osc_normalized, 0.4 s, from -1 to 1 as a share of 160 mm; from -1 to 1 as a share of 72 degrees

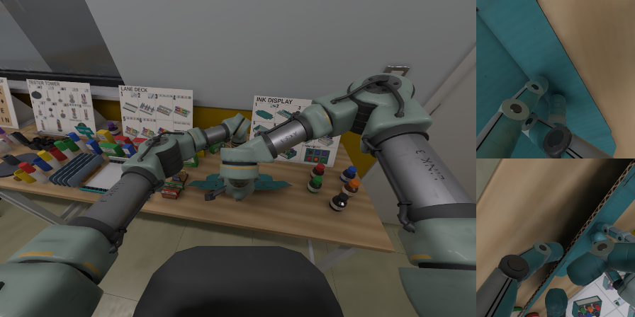R 415 -1 958, 34 0 -94, 94 0 34, 10, tips 0 0 147, 17 10 109, -16 10 109. L 570 -1 865, -11 0 -99, 99 -1 -11, 27, tips 0 -34 130, 11 -11 155, -14 -6 155. Base. Head 0 44. Camera 103 1 1413, 72 0 -69, 0 -100 0

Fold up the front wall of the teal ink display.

[-0.145, -0.005, -0.141, 0.000, -0.017, 0.000, 0.85, 0.000, 0.000, 0.000, 0.000, 0.000, 0.000, 0.000, 0.000, 0.000, 0.000, 0.000, 0.000, 0.000, 0.000, 0.000, 0.48, 0.000, 0.000, 0.000, 0.004, -0.015, 0.001, -0.008, -0.011, 0.006, 0.000, 0.000, 0.000, 0.000, 0.000]
